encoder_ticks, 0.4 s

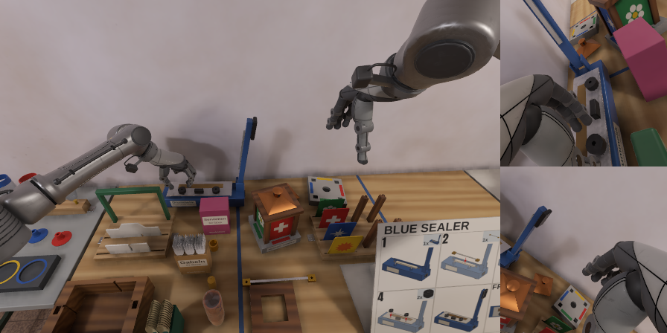R joints 68 75 -31 123 -103 98 -121, 509 -238 410, 0 0 -100, 100 0 0, 104, tips 9 -10 133, 25 112 135, 7 113 135, -11 113 131. L joints 57 42 -49 77 92 -65 -43, 728 177 104, 0 0 -100, -24 97 0, 41, tips 14 -22 134, 25 -79 136, 7 -79 135, -11 -44 71. Torso joints 761. Base. Head -6 40. Camera 141 -9 669, 76 -7 -65, -10 -100 0
2826,2898,1700,3444,880,3157,667,104,9,-10,133,25,112,135,7,113,135,-11,113,131,2692,2529,1485,2923,3093,1314,1562,41,14,-22,134,25,-79,136,7,-79,135,-11,-44,71,761,0,0,2048,1984,2505

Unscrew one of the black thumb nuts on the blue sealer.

2825,2898,1700,3445,879,3156,667,104,9,-10,133,25,112,135,7,113,135,-11,113,131,2688,2522,1468,2905,3098,1334,1545,33,15,-26,134,25,-76,136,7,-77,135,-11,-44,71,762,0,0,2048,1984,2505
